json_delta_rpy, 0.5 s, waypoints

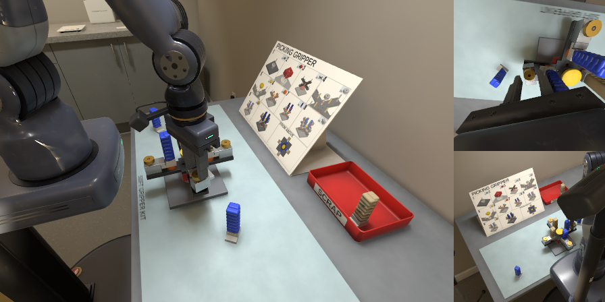R 338 -106 142, 1 0 -100, -40 91 0, 34. Base. Camera 293 -478 466, 23 76 -61, 95 -31 -3

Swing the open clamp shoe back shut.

{"arm": {"position": {"x": -0.5, "y": 0.2, "z": -26.6}, "rotation": {"roll": 0.1, "pitch": 0.2, "yaw": -7.9}}}
